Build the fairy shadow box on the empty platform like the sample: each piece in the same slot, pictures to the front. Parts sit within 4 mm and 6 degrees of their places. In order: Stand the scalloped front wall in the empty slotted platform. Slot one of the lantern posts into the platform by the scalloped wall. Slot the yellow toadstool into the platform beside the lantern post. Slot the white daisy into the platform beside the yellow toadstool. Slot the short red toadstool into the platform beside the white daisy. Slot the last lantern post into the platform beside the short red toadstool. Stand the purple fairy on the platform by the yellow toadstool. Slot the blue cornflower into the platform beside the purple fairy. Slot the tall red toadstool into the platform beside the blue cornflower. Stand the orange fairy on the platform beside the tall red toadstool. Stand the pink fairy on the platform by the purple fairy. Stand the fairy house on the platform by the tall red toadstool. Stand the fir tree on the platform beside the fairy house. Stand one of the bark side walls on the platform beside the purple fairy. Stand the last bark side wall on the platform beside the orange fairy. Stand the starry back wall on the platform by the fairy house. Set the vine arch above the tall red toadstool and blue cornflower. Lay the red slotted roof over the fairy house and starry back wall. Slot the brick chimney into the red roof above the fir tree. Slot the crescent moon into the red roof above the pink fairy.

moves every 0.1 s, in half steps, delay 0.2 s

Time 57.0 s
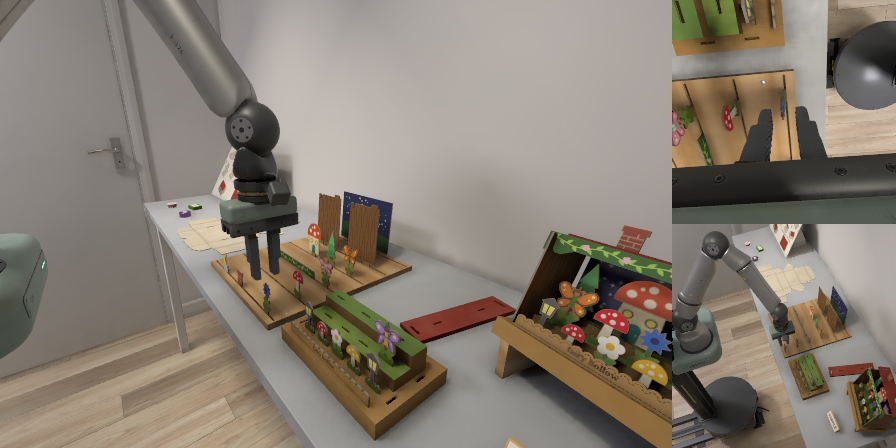C518 R469566367500600500420500440022e416435372

R500530500e522518503
R500516500
hold
hold
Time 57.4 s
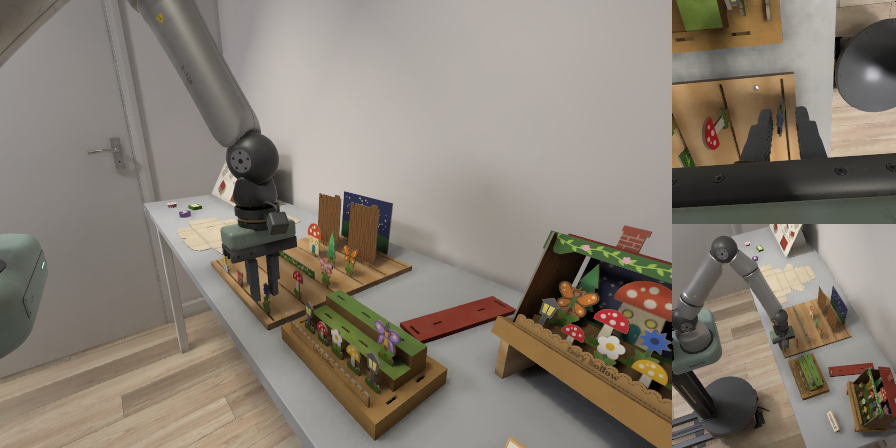C518 R469574367500600500420500440022e421439373

hold
hold
R500500500500500500478
hold
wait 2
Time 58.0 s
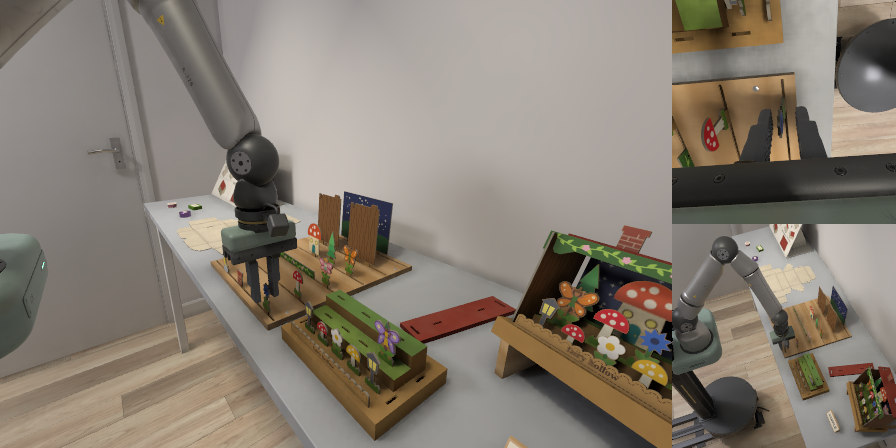C518 R469574367500600500420500440005e421439373

R500496500
R500480500
R503460497
R514440490
